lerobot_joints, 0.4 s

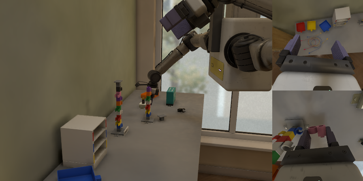R joints 70 87 -114 94 80 -38 -161, 350 -600 92, 16 -2 -99, -11 -99 0, 47. L joints 69 107 -27 138 -77 67 11, 325 388 607, 76 -16 -63, -40 -88 -26, 94. Torso joints 437. Base. Camera 419 1217 643, 1 -97 -25, -100 -1 0
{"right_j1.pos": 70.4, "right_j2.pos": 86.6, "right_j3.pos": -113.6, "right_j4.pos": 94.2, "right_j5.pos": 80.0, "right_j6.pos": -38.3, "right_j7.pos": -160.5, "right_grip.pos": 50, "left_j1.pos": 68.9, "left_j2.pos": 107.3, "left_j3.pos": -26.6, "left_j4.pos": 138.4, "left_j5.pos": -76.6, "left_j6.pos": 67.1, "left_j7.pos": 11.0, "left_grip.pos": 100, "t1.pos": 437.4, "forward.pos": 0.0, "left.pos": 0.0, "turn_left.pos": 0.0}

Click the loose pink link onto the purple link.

{"right_j1.pos": 76.2, "right_j2.pos": 85.8, "right_j3.pos": -107.6, "right_j4.pos": 92.6, "right_j5.pos": 84.5, "right_j6.pos": -67.4, "right_j7.pos": -161.7, "right_grip.pos": 41, "left_j1.pos": 68.9, "left_j2.pos": 107.3, "left_j3.pos": -26.6, "left_j4.pos": 138.3, "left_j5.pos": -76.6, "left_j6.pos": 67.1, "left_j7.pos": 11.0, "left_grip.pos": 100, "t1.pos": 437.4, "forward.pos": 0.1, "left.pos": 0.2, "turn_left.pos": 0.0}
